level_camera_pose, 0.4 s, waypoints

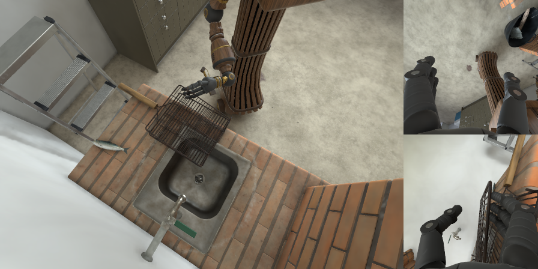R -59 769 490, -87 -24 -43, -33 93 16, 51, tips 0 -26 145, 23 45 146, 0 43 146, -23 40 147. L 859 403 616, 0 100 0, -97 0 -25, 126, tips 0 76 145, 23 -74 147, 0 -74 147, -23 -74 147. Camera 874, 0 95 32, 100 0 0
R485692373413476457467593516051t500500500i500500500m500500500r500500500 L715601404500600500403500475126t500500500i500500500m500500500r500500500

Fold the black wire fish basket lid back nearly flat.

R485689371407475473470594519044t500508500i500498500m500499500
